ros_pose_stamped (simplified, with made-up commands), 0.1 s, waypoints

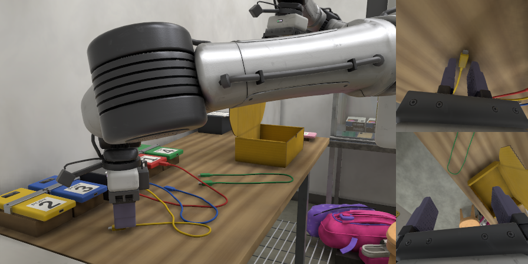R 329 -158 314, 11 20 -97, 88 -48 0, 94. L 501 295 23, 0 0 -100, 65 -76 0, 23. Base. Camera 83 812 330, 44 -87 -21, -89 -45 -1
right_pose: {position: {x: 0.3290, y: -0.1578, z: 0.3140}, orientation: {x: -0.855, y: -0.506, z: -0.099, w: 0.058}}
right_gripper: {position: 0.0940}
left_pose: {position: {x: 0.5011, y: 0.2954, z: 0.0231}, orientation: {x: -0.938, y: -0.347, z: 0.000, w: 0.001}}
left_gripper: {position: 0.0227}
base: {forward: 0.0000, left: 0.0000, turn_left: 0.000}

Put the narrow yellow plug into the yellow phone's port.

right_pose: {position: {x: 0.3290, y: -0.1575, z: 0.3134}, orientation: {x: -0.855, y: -0.506, z: -0.099, w: 0.058}}
left_pose: {position: {x: 0.5011, y: 0.2954, z: 0.0141}, orientation: {x: -0.938, y: -0.346, z: -0.001, w: 0.000}}
base: {forward: 0.0005, left: 0.0000, turn_left: 0.000}
